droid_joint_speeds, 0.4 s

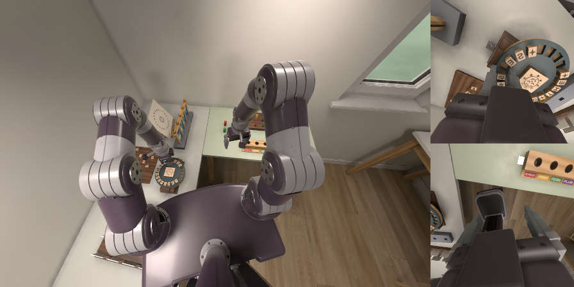R joints 4 6 36 112 0 25 -4, 357 -208 1008, 0 0 -100, 0 -100 0, 94. L joints -4 39 28 102 0 10 -85, 404 164 880, 0 0 -100, -100 -3 0, 27. Torso joints 788. Base. Camera 8 -16 1649, 50 -12 -86, -23 -97 0

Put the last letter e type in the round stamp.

[0.00, 0.00, 0.00, 0.00, 0.00, 0.00, 0.00, 0.00, 0.01, -0.11, -0.03, 0.06, -0.01, 0.09, 0.08, 0.67, 0.000, 0.000, 0.000, 0.000]
